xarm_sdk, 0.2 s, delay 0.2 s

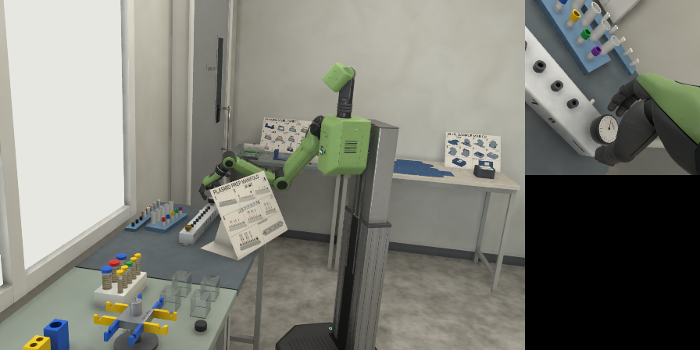R 558 -349 98, -19 -23 -95, 96 -26 -12, 58, tips 15 10 124, 24 83 126, 6 83 125, -10 40 66. Base. Camera 856 1863 803, -23 -94 -25, -97 23 6
arm.set_servo_cartesian([557.7, -349.4, 97.9, -172.6, 15.7, 76.6])
arm.set_gripper_position(513)
arm.move_thumb(15.4, 10.3, 124.4)
arm.move_index(24.0, 83.4, 125.6)
arm.move_middle(6.3, 83.0, 125.4)
arm.move_ring(-10.2, 40.4, 66.1)
base.move(0.0, 0.0, 0.0)

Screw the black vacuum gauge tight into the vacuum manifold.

arm.set_servo_cartesian([557.2, -349.3, 83.1, -172.7, 17.1, 80.2])
arm.set_gripper_position(516)
arm.move_thumb(15.3, 10.4, 124.4)
arm.move_index(23.9, 84.1, 125.5)
arm.move_middle(6.2, 83.0, 125.4)
arm.move_ring(-10.2, 40.4, 65.6)
base.move(-0.1, 0.0, 0.0)
